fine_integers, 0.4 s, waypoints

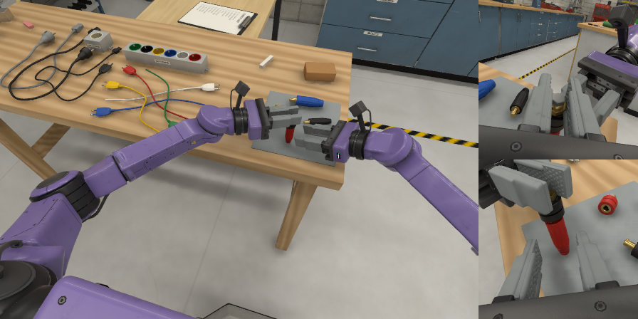R 598 -17 57, 29 88 -38, 95 -31 0, 40. L 613 18 106, 41 -91 0, -91 -41 0, 18. Camera 120 20 576, 56 16 -81, 28 -96 0
59845,-1727,5691,-17597,-12780,-11849,3977,61263,1849,10568,15164,-9747,15096,1805

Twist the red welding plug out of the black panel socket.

59839,-1732,5694,-17597,-12780,-11848,3977,61723,1578,8642,15458,-9747,14797,34
